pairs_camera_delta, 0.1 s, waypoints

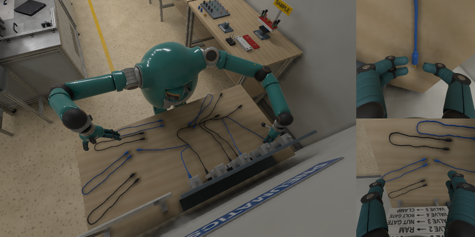R -351 111 747, -2 47 88, 92 -35 20, 126, tips 0 -75 146, 12 74 147, -12 74 147. L 573 134 1016, 11 56 82, 66 -66 36, 26, tips 0 22 130, 12 -21 131, -12 -21 130. Base. Camera 974, 2 -47 -88

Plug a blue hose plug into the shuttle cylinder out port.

R: position x=+0 y=+0 z=+0 | L: position x=-8 y=-1 z=+6 rotation rx=-0.1 ry=+0.1 rz=+0.4 grip=+1 thumb thumb_x=+0 thumb_y=+1 thumb_z=+0 index index_x=+0 index_y=+0 index_z=+0 middle middle_x=+0 middle_y=+0 middle_z=+0 | base forward=+0 left=+0 turn_left=+0.0
